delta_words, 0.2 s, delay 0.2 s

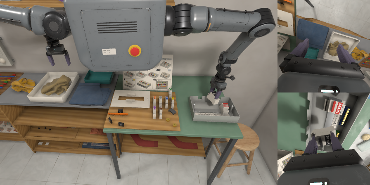R 505 777 888, -1 100 1, 32 1 -95, 44. L -522 549 966, 0 100 0, -100 0 -2, 94. Base. Camera 926, -2 64 77, 100 3 0

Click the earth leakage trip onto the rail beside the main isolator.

R right 48 near 24 cw 23 close 10 L right 0
